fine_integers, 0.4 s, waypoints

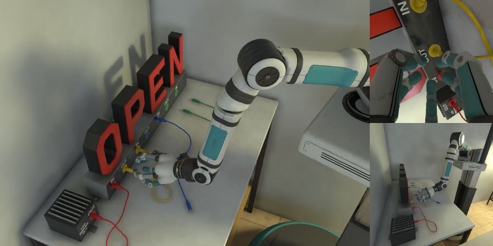R 604 410 83, 89 24 -39, -37 89 -28, 35, tips 0 -26 146, 24 -8 146, 15 21 146, -15 20 146, -23 -8 146. Base. Camera -34 977 1117, 44 -56 -70, -78 -62 0
60352,40950,8318,-5599,18921,-258,3480,0,-2553,14623,2365,-751,14641,1510,2062,14627,-1459,2045,14638,-2323,-761,14608,0,0,0

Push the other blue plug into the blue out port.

54995,40711,10025,-6102,23512,-938,3483,0,-2487,14630,2399,-752,14654,1526,2069,14624,-1473,2077,14651,-2357,-761,14621,6,3,0
